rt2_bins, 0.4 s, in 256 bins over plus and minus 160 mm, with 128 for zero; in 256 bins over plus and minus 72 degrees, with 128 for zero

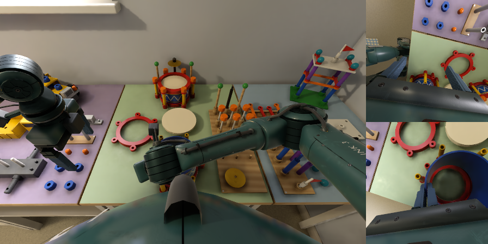R 347 85 83, 44 23 -87, 46 -89 0, 5. L 343 269 185, 1 -1 -100, 100 0 1, 100. Base. Head 0 48. Camera 108 0 545, 67 0 -74, 0 -100 0

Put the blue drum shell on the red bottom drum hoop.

0 130 129 124 128 128 128 255 128 128 128 128 128 128 23 128 128 128 128 128
